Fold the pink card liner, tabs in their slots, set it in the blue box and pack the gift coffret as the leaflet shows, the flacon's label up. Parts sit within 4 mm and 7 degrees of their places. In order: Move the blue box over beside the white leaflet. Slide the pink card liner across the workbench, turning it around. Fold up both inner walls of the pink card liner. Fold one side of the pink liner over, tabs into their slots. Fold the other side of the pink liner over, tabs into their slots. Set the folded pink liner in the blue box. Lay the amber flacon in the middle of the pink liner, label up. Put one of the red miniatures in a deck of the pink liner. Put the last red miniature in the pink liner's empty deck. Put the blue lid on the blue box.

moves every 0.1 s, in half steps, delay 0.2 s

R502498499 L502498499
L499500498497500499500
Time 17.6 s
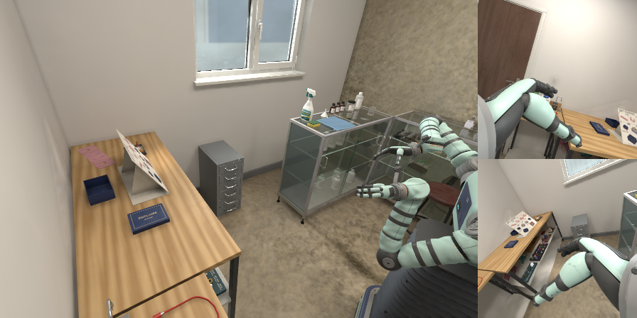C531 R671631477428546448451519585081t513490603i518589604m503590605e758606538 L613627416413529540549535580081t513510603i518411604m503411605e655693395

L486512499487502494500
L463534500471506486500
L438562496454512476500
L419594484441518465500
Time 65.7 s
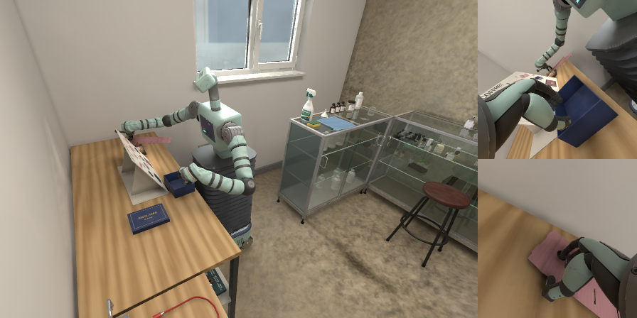C531 R301715653484599496492502600024t513514590i513565591m505538554e375687666 L433690504480595525557532425030t513482604i518439605m504440605e518684487

R530502517502526498500e518532436
R523502510502520498500e511518453
R516502504502512498500e506508471
Re502502486
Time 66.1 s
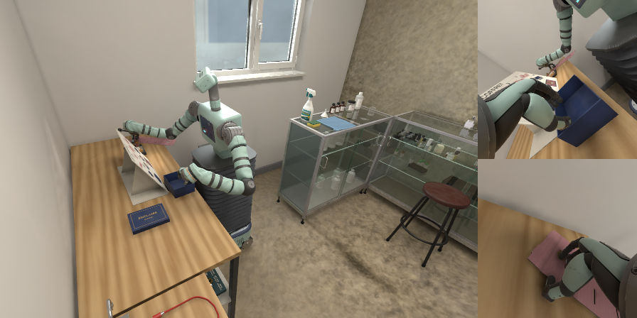C531 R308716659485599500514502599024t513514591i513564591m505538554e381696652 L433690504480595525557532425030t513482604i518439605m504440605e518684487

Rt501503500i500498500m500500501
Rt501502500
Rm500499502
Ri500497500
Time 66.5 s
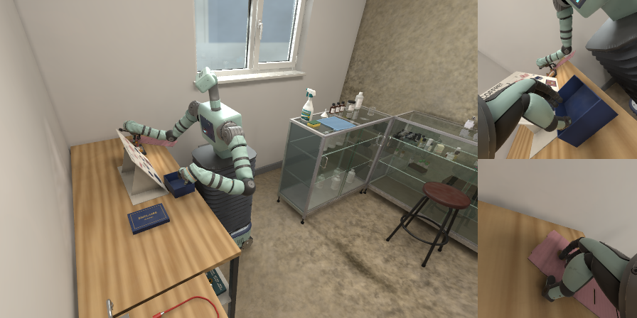C531 R310716659486599501517501598024t513514591i513565591m505538555e381696650 L433690504480595525557532424030t513482604i518439605m504440605e518684487

Rt500503499
Rt500504499i500496499e500502486
R500498500498500500500m500501499e503504466
Re505504452
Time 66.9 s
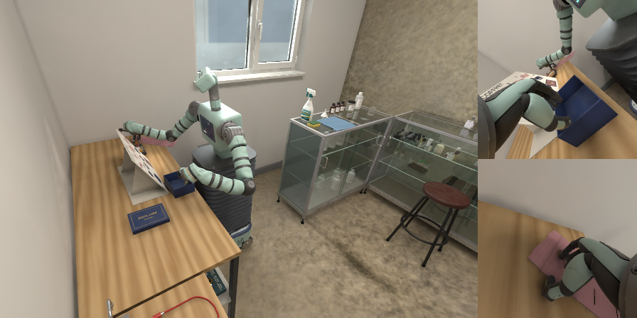C531 R310716659486599501517501598024t514514591i513564591m505537556e381696649 L433690504480595525557532425030t513482604i518439605m504440605e518684487

Rm500501498e506502446
Rm500500499e506500444
Re505494442
Re503490438
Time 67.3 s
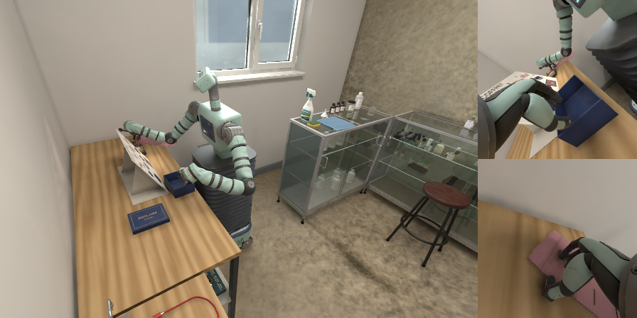C531 R309716659486599500517502598025t514514591i513564591m505538555e382697638 L433690504480595525557532425030t513482604i518439605m504440605e518684487

Re501484438
Re500478435
Re500470435
Re497464437
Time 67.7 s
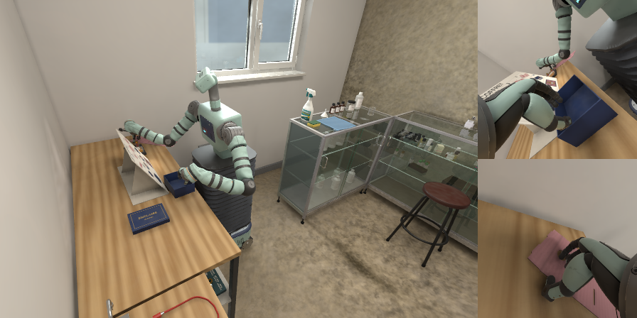C531 R309716659486599500517502598024t514514591i513564591m505538554e383693624 L433690504480595525557532425030t513482604i518439605m504440605e518684487

Re496468449
hold
Ri500497500
Rt500503499
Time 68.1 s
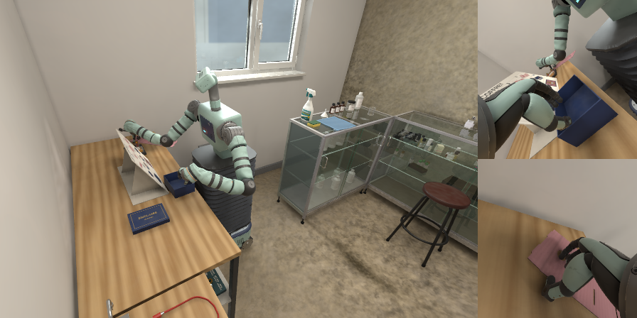C531 R310716659486599500517502599024t514514591i513564591m505538554e382688614 L433690504480595525557532425030t513482604i518439605m504440605e518684487

Ri500498500m500500501
R504498503m500499502
R509498505500506500500
R515498508500514500500
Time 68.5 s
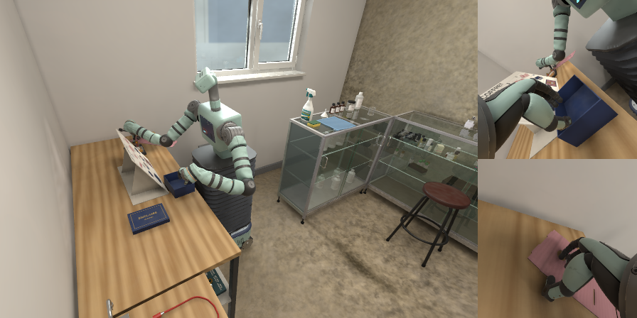C531 R310716659486599501517502598024t514514591i513564591m505537555e382688614 L433690504480595525557532425030t513482604i518439605m504440605e518684487

R519498511500520500500
R523498512500524500500
R523500510498524500500
R523500510498524500500
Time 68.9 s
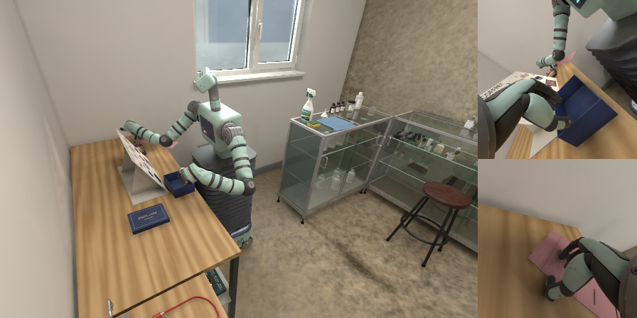C531 R314716661486599503531501595024t513514591i513565591m505537556e382687612 L433690504480595525557532425030t513482604i518439605m504440605e518684487

R525498510500524500500
R523498508500524500500
R523500506500524500500i500497500
R525500506500524500500i500498500
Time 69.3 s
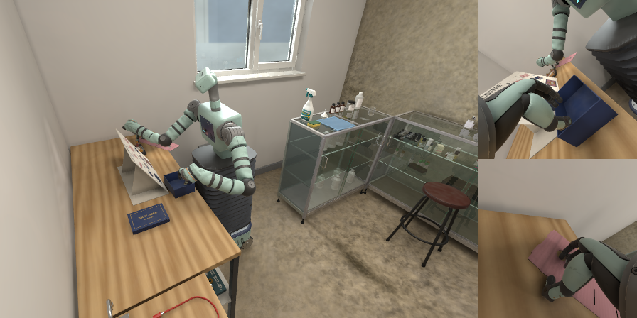C531 R319716662487599505548502588024t513514591i513565591m505537556e381684610 L433690504480595525557532425030t513482604i518439605m504440605e518684487

R529500506500524500500
R530500504498524500500t500502500m500500501
R530500503498524500500
R533500499500524500500
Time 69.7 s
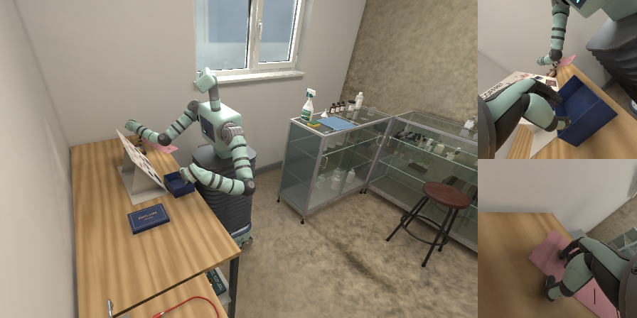C531 R325716663488599507563502577024t513514591i513565591m505537557e381682608 L433690504480595525557532425030t513482604i518439605m504440605e518684487

R537500494500524498500t500503499i500498500
R539500486500524498500i500497500m500500499
R535500481500518500500t500504499
R529500482498512500500i500496499m500501498
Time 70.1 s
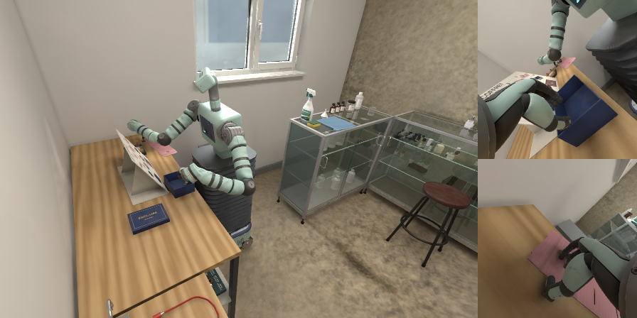C531 R332716661490599510576502564024t513514591i513564591m505537557e383680604 L433690504480595525557532425030t513482604i518439605m504440605e518684487

R516500490
Rm500501498
R502500502
hold
